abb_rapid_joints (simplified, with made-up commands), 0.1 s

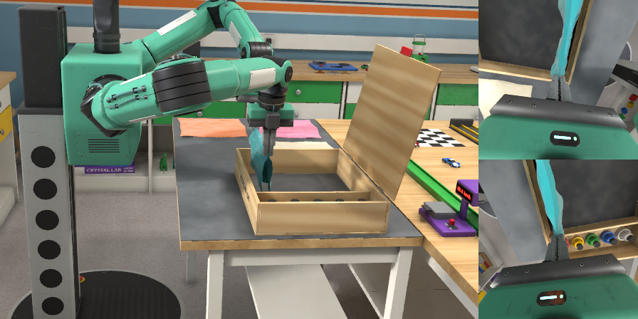R joints 133 61 -122 121 -68 81 -35, 472 -291 168, 1 9 -100, 100 -3 1, 2. L joints 122 11 -107 103 -61 69 -8, 476 -64 167, 0 -9 -100, -100 2 0, 2. Torso joints 465. Base. Camera 175 -1674 628, 15 93 -33, 99 -14 5
T_ROB_R: MoveAbsJ [132.6,61.3,-122.1,121.0,-68.1,81.4,-35.2], v10, fine, tool0;
T_ROB_R: g_MoveTo 2.4;
T_ROB_L: MoveAbsJ [121.5,11.4,-107.4,103.2,-60.8,69.2,-8.2], v10, fine, tool0;
T_ROB_L: g_MoveTo 2.3;
Set_torso [464.9];
Set_base [0.0,0.0,0.0];

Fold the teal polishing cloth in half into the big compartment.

T_ROB_R: MoveAbsJ [132.5,61.3,-122.0,121.1,-68.3,81.4,-35.1], v10, fine, tool0;
T_ROB_R: g_MoveTo 0.0;
T_ROB_L: MoveAbsJ [121.5,11.5,-107.5,103.4,-61.0,69.2,-8.1], v20, fine, tool0;
T_ROB_L: g_MoveTo 0.6;
Set_base [-0.1,-0.1,0.0];
